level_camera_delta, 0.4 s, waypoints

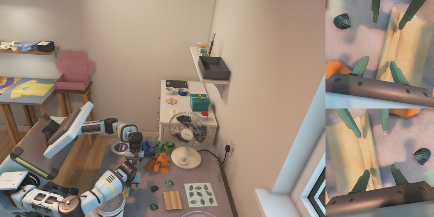R -122 1085 924, 1 94 35, 100 0 -4, 60. L -117 1085 1040, -2 94 -35, -100 0 4, 60. Base. Camera 1129, 3 52 86, 100 -6 0

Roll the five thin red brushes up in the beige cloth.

R501502500501500500500 L500503501500500500500 B500500500
